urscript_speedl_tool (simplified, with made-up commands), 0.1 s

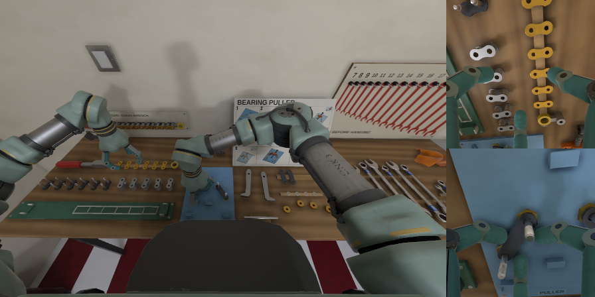R -98 552 279, 0 100 0, 81 0 -59, 35, tips 0 -26 133, 22 13 133, -22 13 133. L -380 467 378, 0 100 0, -37 0 93, 73, tips 0 45 146, 39 -22 147, -38 -22 146. Base. Head 0 46. Camera 567, 0 73 69, 100 0 0

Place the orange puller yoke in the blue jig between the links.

right: speedl(in_tool([-0.003, 0.001, -0.022, 0.00, 0.00, 0.00]), a=5)
right: rq_move(191)
right: set_thumb([0.000, 0.000, 0.000])
right: set_index([0.000, 0.000, 0.000])
right: set_middle([0.000, 0.000, 0.000])
left: speedl(in_tool([-0.018, -0.002, 0.001, 0.00, 0.00, 0.00]), a=5)
left: rq_move(124)
left: set_thumb([0.000, 0.000, 0.000])
left: set_index([0.000, 0.000, 0.000])
left: set_middle([0.000, 0.000, 0.000])
set_base([0.000, 0.000, 0.00])
set_head([0.00, 0.00])
